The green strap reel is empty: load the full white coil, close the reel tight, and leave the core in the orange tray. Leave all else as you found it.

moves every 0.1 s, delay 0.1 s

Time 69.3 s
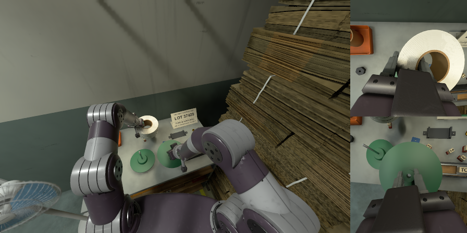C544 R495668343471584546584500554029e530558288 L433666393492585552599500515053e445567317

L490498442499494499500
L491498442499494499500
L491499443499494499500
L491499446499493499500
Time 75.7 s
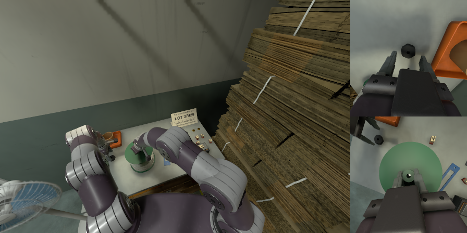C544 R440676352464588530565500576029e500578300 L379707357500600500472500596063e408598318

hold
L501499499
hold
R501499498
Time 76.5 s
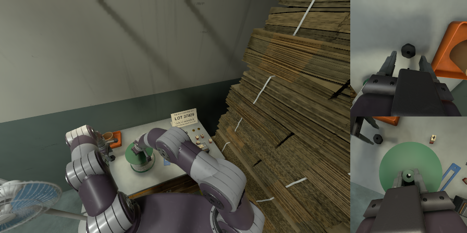C544 R440678352464588530565500576029e500579300 L379707357500600500471500596063e407598319

R501503499
R502503498
R502503498
R501504498
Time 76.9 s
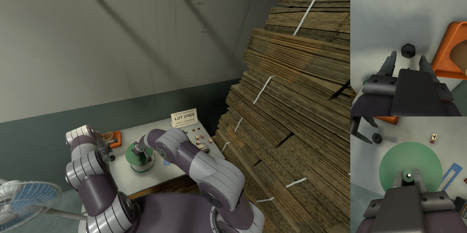C544 R440680352464588530565500576029e499581301 L379707357500600500471500596063e408598318

R501503499
R501503499
R501504499
R501504499
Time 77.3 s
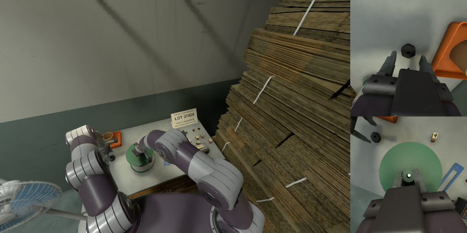C544 R440683352464588530565500576029e499583301 L379707357500600500471500596063e408598318

R501503499
R501503499
R502503499
R502503499
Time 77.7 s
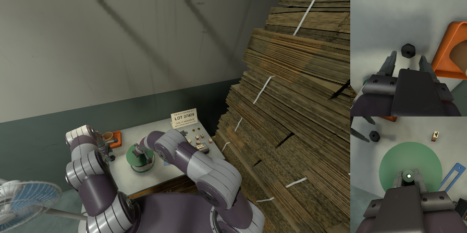C544 R439685352464588530565500576029e498584302 L379707357500600500471500596063e408598319

R501504499
R501504498
R501498499
hold
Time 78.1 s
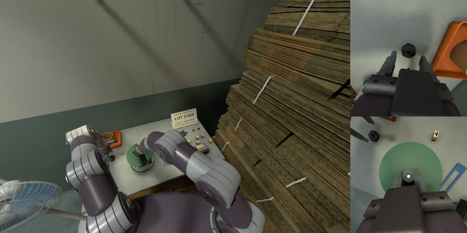C544 R439686352464588531565500576029e497585302 L378707357500600500471500596063e407599319

hold
hold
hold
hold
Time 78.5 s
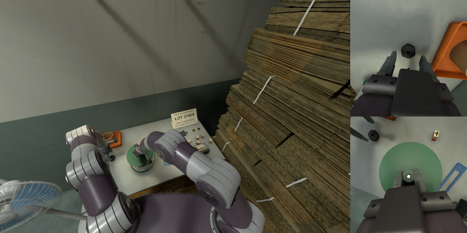C544 R440686352464588530565500576029e498585302 L379707357500600500471500596063e408599319

R501499498
R501501498
hold
hold
R502500498
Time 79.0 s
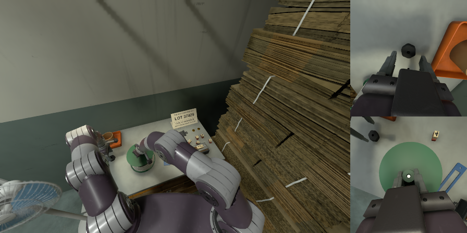C544 R439686352464588531565500576029e497585302 L378707357500600500471500596063e407599319

R502498498
R502498499
R502499499
R502500499
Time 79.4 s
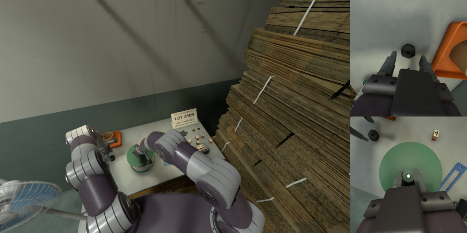C544 R440686351464588530565500576029e498585302 L379707357500600500471500596063e408599318

R501499499
hold
hold
hold
R501500499
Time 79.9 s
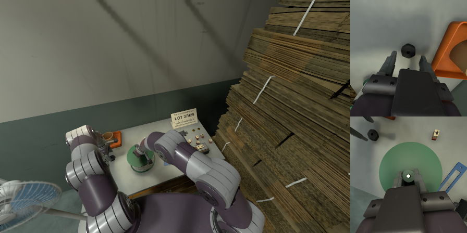C544 R440687352464588530565500576029e498586302 L379707357500600500471500596063e408598318

R501502499
R501503499
R502504498
R502504498
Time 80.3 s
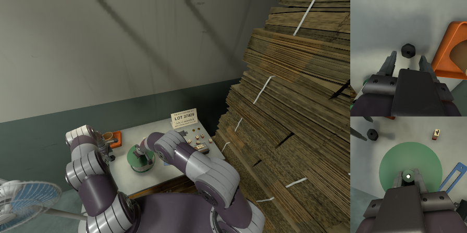C544 R440688352464588530565500576029e497587302 L379707357500600500471500596063e408598319

R501504499
R501503499
R501503499
R501503499
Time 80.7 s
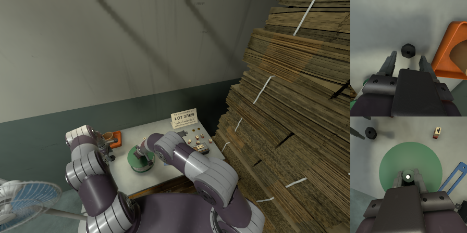C544 R440691352464588530565500576029e497588303 L379707357500600500471500596063e408598318

R501503499
hold
hold
R502501499500500500523 L501501499500498500500
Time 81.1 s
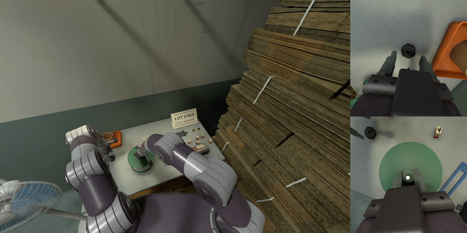C544 R439692352464588530565500576029e496590303 L379707357500600500471500596063e407598319

L501505499500495500500
R502500499 L501510499500492500500
R502496499 L500513499500490500500
R504491497 L500515499500488500500
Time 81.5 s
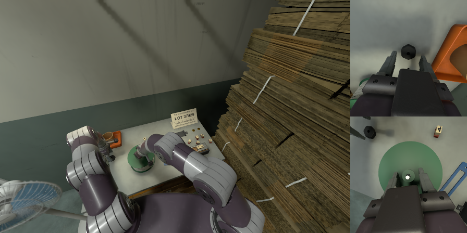C544 R440692352464588530565500576052e496590303 L379710357500600500465500594063e407601319

R507486494 L501515498500487501500
R511476490 L501512498500490501500
R518469488 L501508498501493500500
R529468488501502500500 L501503499501496500500
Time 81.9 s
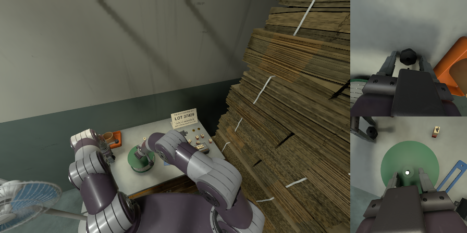C544 R442687350464588530565500576052e499584301 L379716356500600499450501586063e407607319

R539473489501504501500 L501501499500498500460
R546479492501506502500 L501500500500499501460
R550484495502507502500 L501499500500499501460
R552486496502508502500 L501499499500500500490
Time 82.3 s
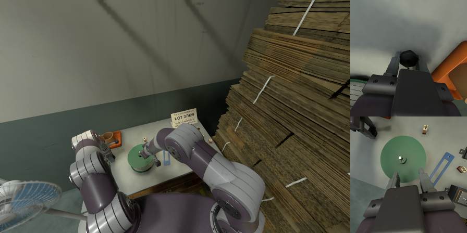C544 R456675346464587534568500573052e509570296 L378718357500600500446500584044e406608320

R553487496502508502500 L501499499500500500490
R551487497502509502500 L500499499501500500490
R547488497502509501500
R538491497502507501500
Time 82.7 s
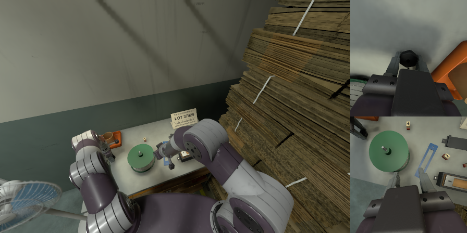C544 R477670344465584541576501565052e521561292 L378718357500600500446500584044e406608320

R528494498502505500500 L501499499
R518496499501504500500
R510497500
R505498499
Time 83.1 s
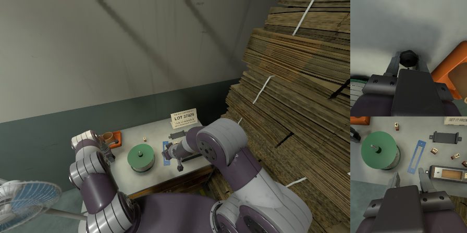C544 R489667343467583546581500558052e527558289 L378718357500600500446500584044e406608320

R503499499500501500500
hold
hold
L501491499
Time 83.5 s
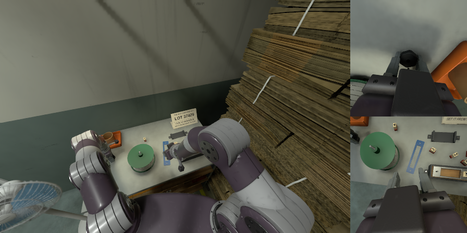C544 R490667343468583546582500557052e528558289 L378718357500600500446500584044e406608320

L501482499500498500500
R501499499 L501469499499492500500
L501458499499486500500
L501449499500483500500
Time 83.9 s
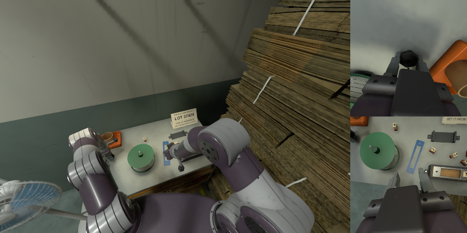C544 R490667343468583546582500557052e528558289 L378711357500600500442500581044e407602319

L502447499500482500500
L506449499499481500500
L512453498499480500500
L524461497499480500500
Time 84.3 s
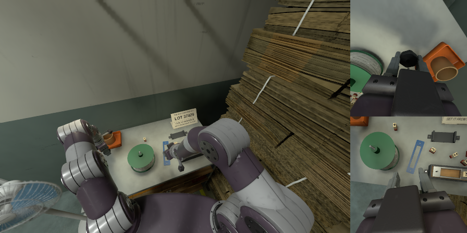C544 R490667343468583546582500557052e528558289 L379690357500600500423500564044e410585316

L536470497500481500500
L547482496500483499500
L554491494499485499500
L557496494499487499500
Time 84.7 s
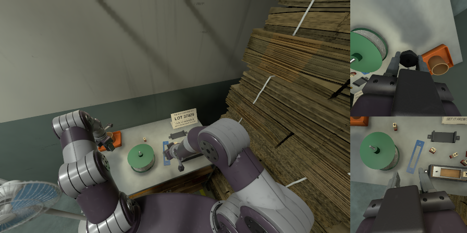C544 R490667343468583546582500557052e528558289 L392678356500600501408499540044e419572313

L558497494500488500500
L558498494500489500500
L557497494500489499500
L556497495500490499500
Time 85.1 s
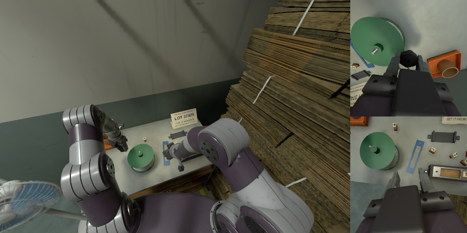C544 R490667343468583546582500557052e528558289 L416677354499600500403499523044e432565312

L552498495500491499500
L541502496500494499500
L528506496499496499500
L514507498
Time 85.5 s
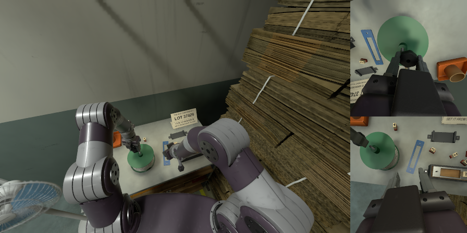C544 R490667343468583546582500557052e527558289 L436677352500600500401500511044e443563312

L505506499
L501503499501500500500
hold
L501499499
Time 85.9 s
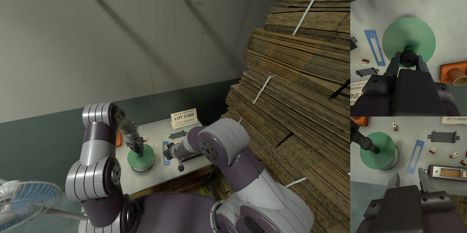C544 R490667343468583546582500557052e527558289 L440680352500600500400500509044e445564314

hold
hold
hold
L501500499
L501502499
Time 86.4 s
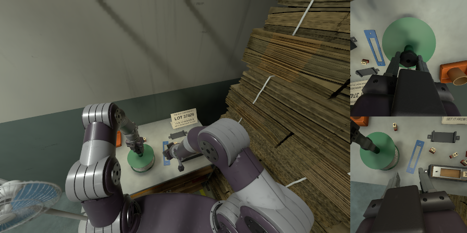C544 R490667343468583546582500557052e527558289 L440680352500600500400500509044e445564314

L501504499
L500504499
L500504499
L501504499
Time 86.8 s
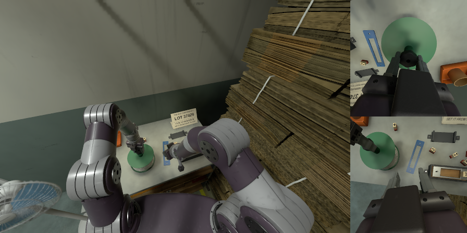C544 R490667343468583546582500557052e527558289 L439682352500600500400500509044e445565315

L501504499
L501504498
L501505499
L501505499
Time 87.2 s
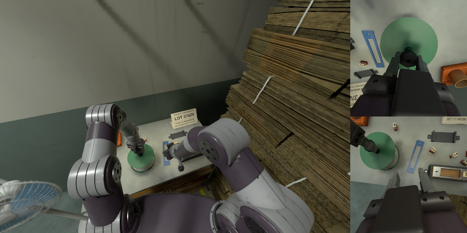C544 R490667343468583546582500557052e527558289 L440684352500600500400500509044e445567316

L500504499
L500504499
L501499499
hold
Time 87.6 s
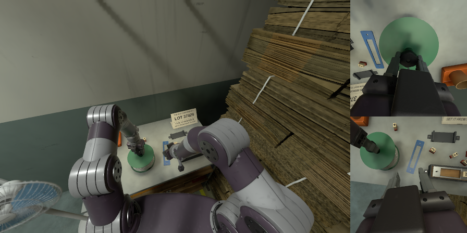C544 R490667343468583546582500557052e527558289 L439685352500600500400500509044e444568317

hold
hold
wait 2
L501499499500508500500
L501499499500518500500
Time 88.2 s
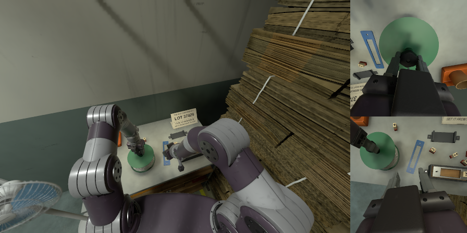C544 R490667343468583546582500557052e527558289 L440685352500600500400500509044e445568317

L501499499500532500500
L501499499500545500500
L501499499500552500500
L501499499500553500500
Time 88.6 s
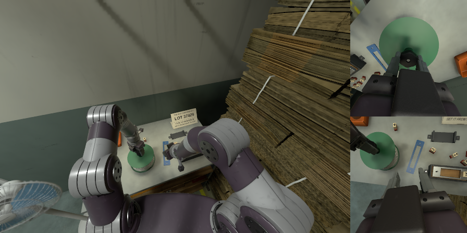C544 R490667343468583546582500557052e527558289 L440685352500600500414500551044e445568317

L501499499500553499500
L501499499500553499500
L501499499500553499500
L501499499500553499500
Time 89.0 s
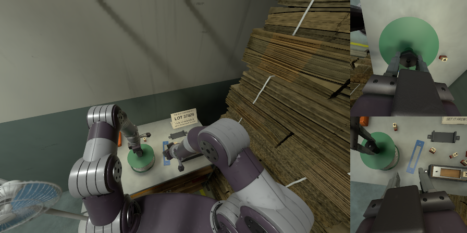C544 R490667343468583546582500557052e527558289 L440685352500600500474500597044e445568317

L501499499500553499500
L501499499500553499500
L501499499500553499500
L501499499500553499500
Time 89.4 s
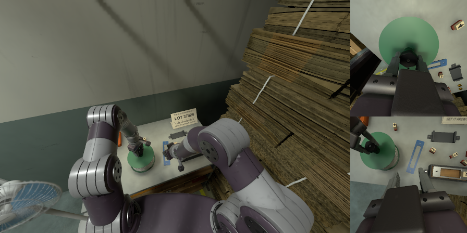C544 R490667343468583546582500557052e527558289 L440686352500600500549500587044e444568317

L501499499500553499500
L501499499500553499500
L501499499501553499500
L501499499501553499500
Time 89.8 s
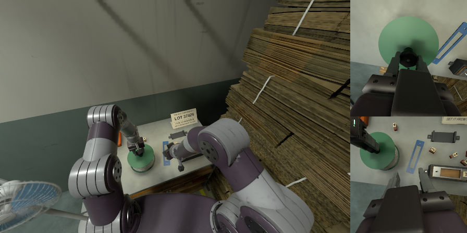C544 R490667343468583546582500557052e527558289 L439686352500600499596500528044e444568317

L501499499501553499500
L501499499501553499500
L501499499501553498500
L501499498500553498500
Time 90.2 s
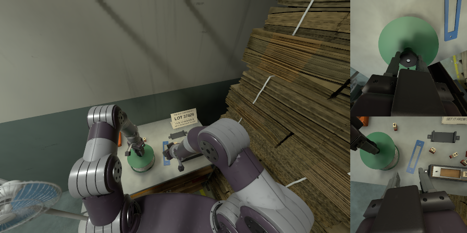C544 R490667343468583546582500557052e527558289 L439686352500600500588500452044e445568317

L501499498500553499500
L501499498500553499500
L501499499500553499500
L501499499500553499500
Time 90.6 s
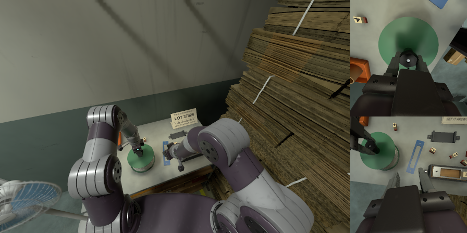C544 R490667343468583546582500557052e527558289 L440686352500600501529501404044e445568316

L500499499499553499500
L500499499499553500500
L500499499500553500500
L501499499500551500500
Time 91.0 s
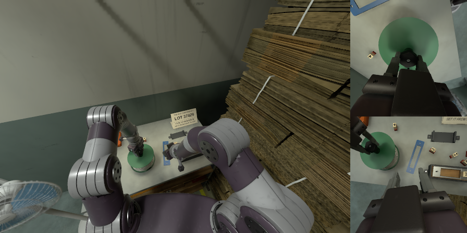C544 R490667343468583546582500557052e527558289 L440686352501600500454500411044e444569317

L501499499500542500500
L501499499500529499500
L501499499500515500500
hold
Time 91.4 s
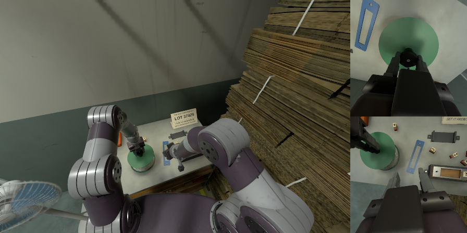C544 R490667343468583546582500557052e528558289 L440686352501600500411500453044e445569316

L501499499500501500500
hold
hold
L501499499501496501514
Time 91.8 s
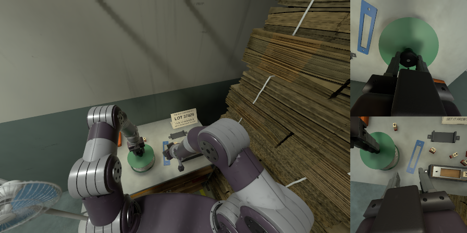C544 R490667343468583546582500557052e527558289 L440686352500600499409500458044e444569317

L501499499501489501500
L501499499500472500500
L500499499500454500500
L500499499500445500500
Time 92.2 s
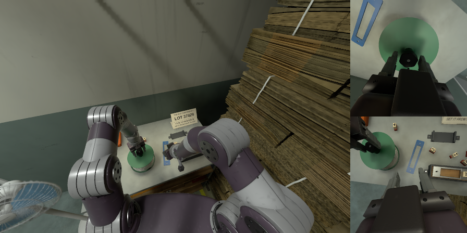C544 R490667343468583546582500557052e527558289 L440686352500600500425500434058e445568316

L501499499500443500500
L501499499499443500500
L501499499499444501500
L500499499500444501500
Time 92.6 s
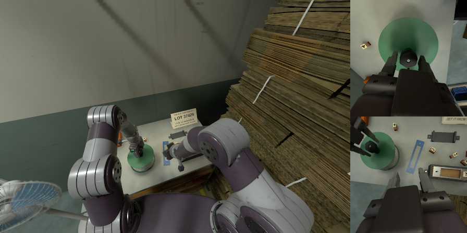C544 R490667343468583546582500557052e527558289 L440686352501600500499500400058e444569316

L501499499500443501500
L501499499500443500500
L501499499500443500500
L500499499500443500500
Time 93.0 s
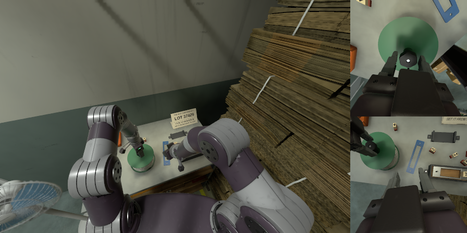C544 R490667343468583546582500557052e527558289 L440686352500600500573500431058e445569316

L500499499500443501500
L501499499500444501500
L501499499500444500500
L501499499500443500500
